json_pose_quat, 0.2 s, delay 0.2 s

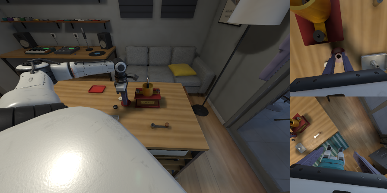R 370 -40 435, 0 0 -100, 0 -100 0, 128. L 352 498 39, 0 0 -100, -70 -72 0, 27. Base. Head 47 42. Camera 127 61 508, 51 54 -67, 73 -68 0
{"right": {"position": [0.370, -0.040, 0.435], "rotation": [0.000, -1.000, 0.000, 0.000], "gripper": 0.128}, "left": {"position": [0.352, 0.498, 0.039], "rotation": [0.000, 0.927, -0.375, -0.001], "gripper": 0.027}, "base": [0.000, 0.000, 0.000], "head": [0.821, 0.732]}

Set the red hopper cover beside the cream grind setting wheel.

{"left": {"position": [0.353, 0.498, 0.022], "rotation": [0.000, 0.927, -0.375, 0.000], "gripper": 0.000}}
